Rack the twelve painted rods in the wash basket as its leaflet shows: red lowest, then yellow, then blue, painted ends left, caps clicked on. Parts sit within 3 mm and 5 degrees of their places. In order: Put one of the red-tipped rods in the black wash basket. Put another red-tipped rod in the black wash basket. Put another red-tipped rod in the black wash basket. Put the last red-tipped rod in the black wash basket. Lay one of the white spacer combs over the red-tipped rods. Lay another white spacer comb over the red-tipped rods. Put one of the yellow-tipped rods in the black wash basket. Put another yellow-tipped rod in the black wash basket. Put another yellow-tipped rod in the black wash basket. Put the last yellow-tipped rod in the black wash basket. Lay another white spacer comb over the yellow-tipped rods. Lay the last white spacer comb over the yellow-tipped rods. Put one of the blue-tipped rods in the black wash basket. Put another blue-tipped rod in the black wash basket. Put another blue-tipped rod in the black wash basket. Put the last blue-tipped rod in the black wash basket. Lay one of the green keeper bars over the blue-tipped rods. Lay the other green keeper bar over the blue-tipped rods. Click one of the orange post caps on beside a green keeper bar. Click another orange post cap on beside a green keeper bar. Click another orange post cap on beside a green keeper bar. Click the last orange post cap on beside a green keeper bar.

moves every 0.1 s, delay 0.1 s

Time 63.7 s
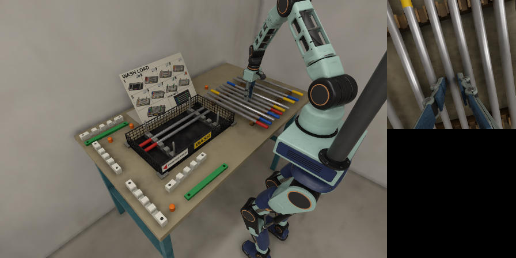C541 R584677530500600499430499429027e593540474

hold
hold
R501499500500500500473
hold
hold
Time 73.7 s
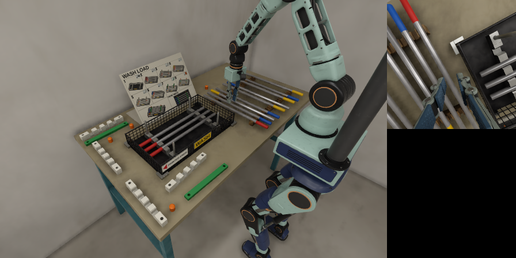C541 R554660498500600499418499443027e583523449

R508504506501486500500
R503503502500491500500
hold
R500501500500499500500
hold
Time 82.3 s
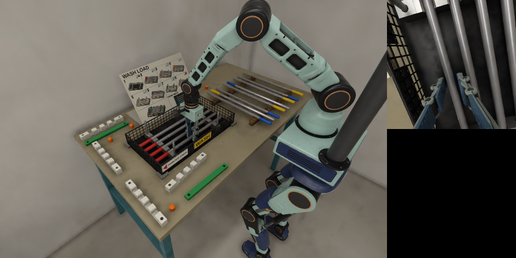C541 R499681446500600499429501570027e546542419

R501496500
R500490500
R500479499
R501469499
R501462500
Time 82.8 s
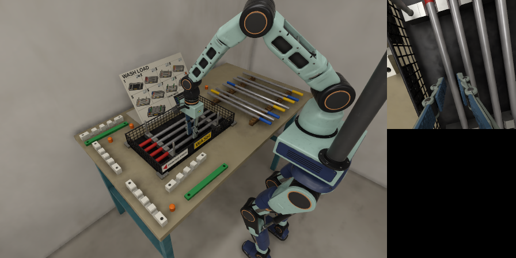C541 R499674446500600499429501570027e548539418

R501462500
R500470500
R500480500
R500491500
hold
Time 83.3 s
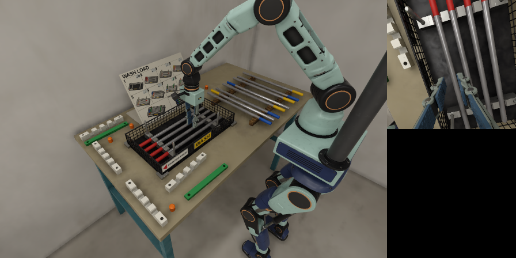C541 R499659446500600499429500570027e556529415

R500500500
hold
hold
B500502500
B502506500
B503511500
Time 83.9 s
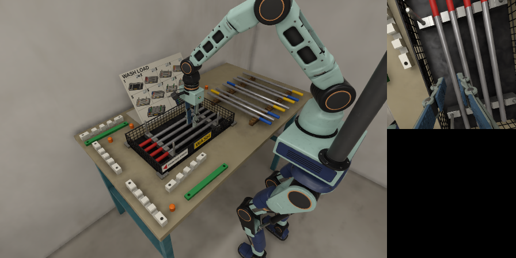C541 R499658446500600499429501570027e556529414

B504516500
B505520500
B506525500
B507528500
B508531500
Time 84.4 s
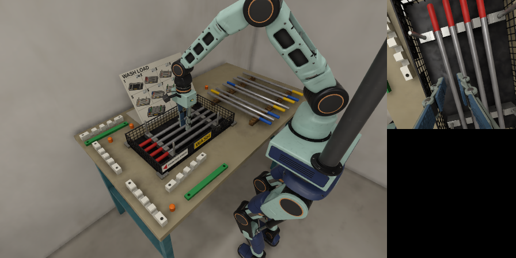C541 R490658440500600499429501570027e548529410

B509534500
B510536500
B510537500
B509537500
B509537500
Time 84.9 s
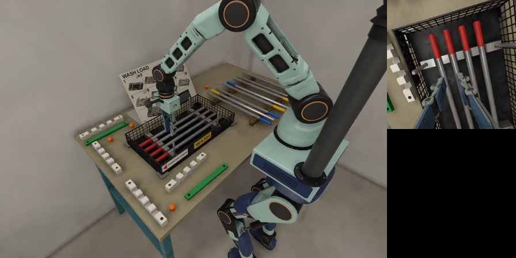C541 R473658430500600499429501570027e531529400

B509536500
B509535500
B509533500
B508529501
B507526500
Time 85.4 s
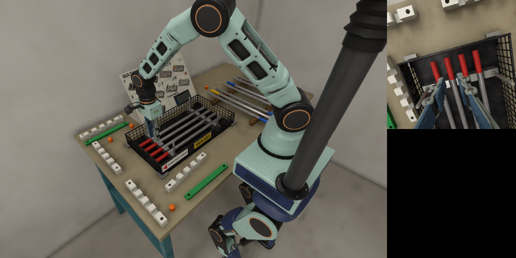C541 R456658420500600499429501570027e514529390

B506522500
B505518500
B503513500
B502509500
R500500500
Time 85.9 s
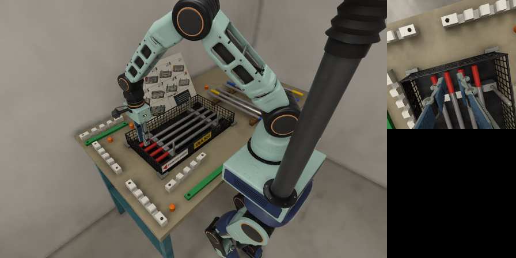C541 R447658415500600499429501570027e504529384

hold
B500501500
B500502500
B501503500
B501504500
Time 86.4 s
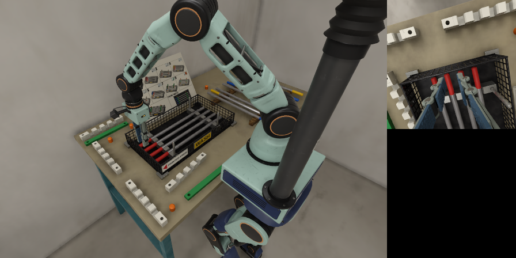C541 R446658415500600499429501570027e503529383

B502505500
B502506500
B502507500
B501507500
B502508500
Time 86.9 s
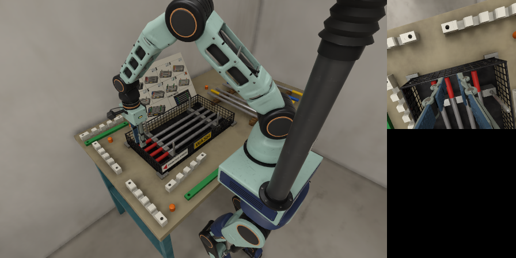C541 R443658413500600499429501570027e500529382

B502508500
B502509500
B502509500
B503510500
B503510500
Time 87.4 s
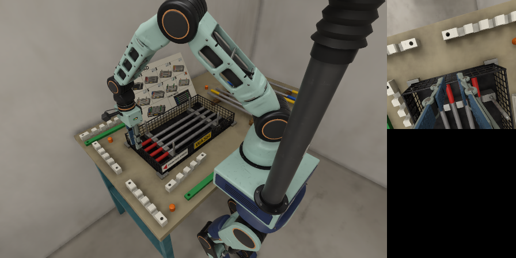C541 R439658411500600499429501570027e496529380

B503510500
B502510500
B502510500
B503511500
B503511500
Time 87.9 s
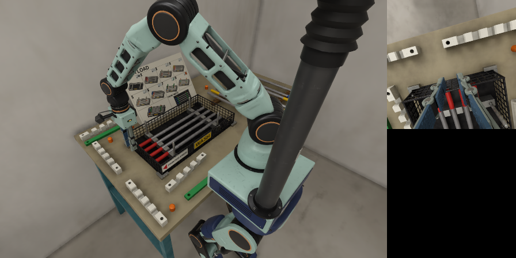C541 R434658408500600499429501570027e491529377

B503510500
B503510500
B502509500
B502509500
B502509500
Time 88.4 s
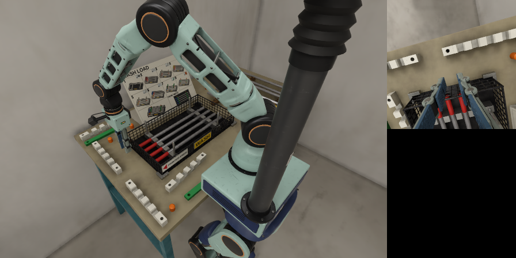C541 R429658405500600499429501570027e486529374

B502509500
B502508500
B502507500
B502506500
B502505500
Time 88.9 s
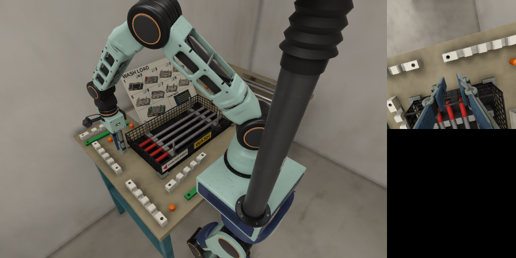C541 R425658403500600499429501570027e482529371

B501505500
B501504500
B501503500
hold
B500501500
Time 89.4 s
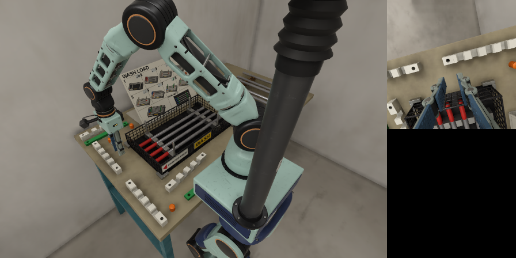C541 R424658402500600499429501570027e480529370

hold
hold
hold
hold
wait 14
R496500506500500501514
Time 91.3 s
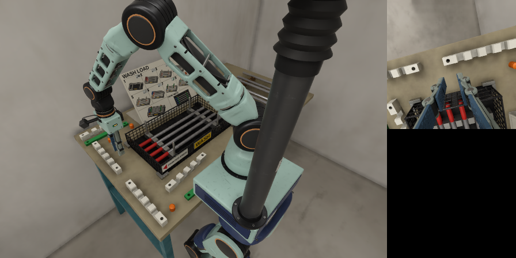C541 R423658401500600499429501570027e480529370

R491500514
R484500525501500502500
R477500534
R473501540501500503500
R472502543501500503500
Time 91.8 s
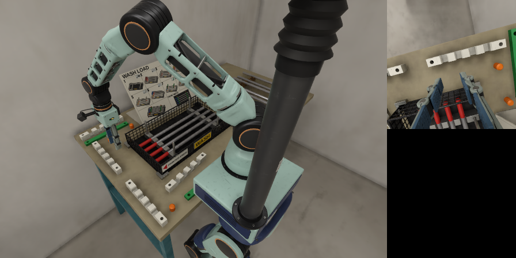C541 R415658413498600500429498570041e477534375

R473502542501499504500
R472502542501499504500
R472503543502500504500
R471504543502500505500
R472505542502500505500
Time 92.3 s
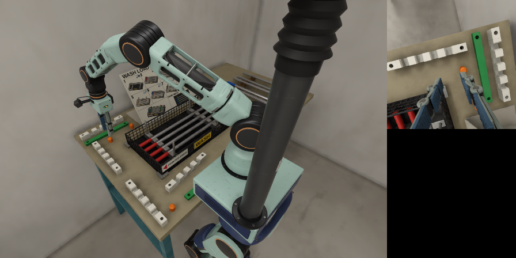C541 R400660437492600502429493570041e469548388

R472506542502500505500
R472509542502499506500
R473511541502499507500
R474516538503499508500
R477520532503499509500
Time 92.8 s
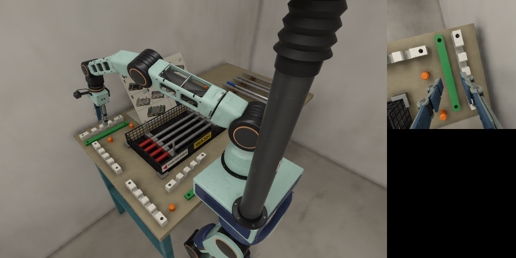C541 R385664459483598504429485569041e465572404

R484520521503500508500
R492516511502500506500
R496508503502500504500
hold
hold
